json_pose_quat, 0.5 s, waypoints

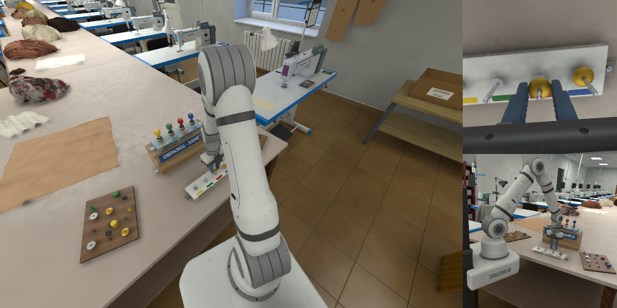R 503 -59 64, 0 0 -100, 30 -95 0, 29. Base. Camera -5 113 730, 61 -32 -73, -46 -89 0
{"arm": {"position": [0.503, -0.059, 0.064], "rotation": [0.001, -0.988, -0.151, 0.002], "gripper": 0.029}, "base": [0.000, 0.000, 0.000]}

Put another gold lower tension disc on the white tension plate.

{"arm": {"position": [0.503, -0.059, 0.042], "rotation": [0.000, -0.989, -0.145, 0.002], "gripper": 0.039}}
